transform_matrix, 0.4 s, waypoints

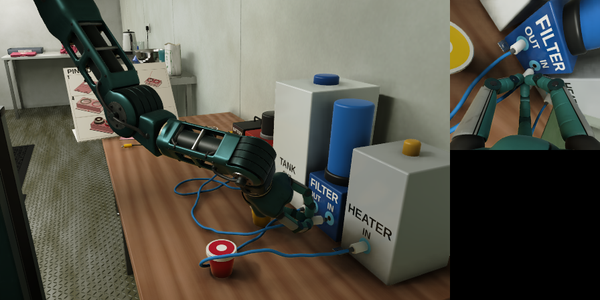R 514 -322 62, 78 1 -63, 32 -86 39, 5, tips 0 -11 153, 7 4 150, -11 6 153. Base. Camera 121 -869 450, 34 87 -35, 93 -37 0
matrix: 0.538 0.319 0.780 0.514 0.503 -0.865 0.008 -0.322 0.677 0.388 -0.625 0.062; gripper: 0.005; thumb: 0.000 -0.011 0.153; index: 0.007 0.004 0.150; middle: -0.011 0.006 0.153
base: 0.000 0.000 0.000

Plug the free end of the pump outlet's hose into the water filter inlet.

matrix: 0.497 0.324 0.805 0.524 0.505 -0.862 0.036 -0.323 0.706 0.388 -0.592 0.059; gripper: 0.000; thumb: 0.000 -0.006 0.151; index: 0.006 0.003 0.150; middle: -0.005 0.003 0.150
